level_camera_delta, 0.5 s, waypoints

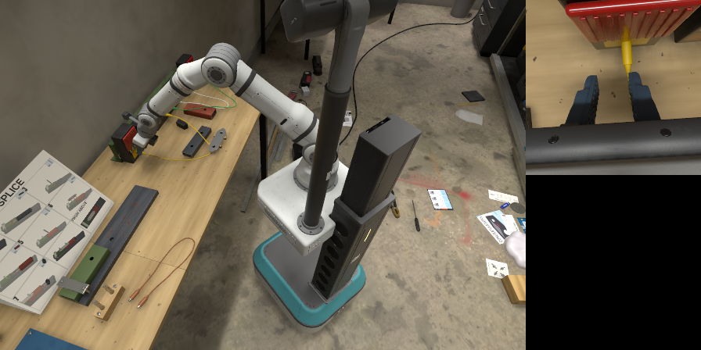R -510 901 884, -45 88 13, 28 0 96, 30. Base. Camera 985, -1 77 63, 100 2 0

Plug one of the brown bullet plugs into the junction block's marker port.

R560449326500453500500 B500500500
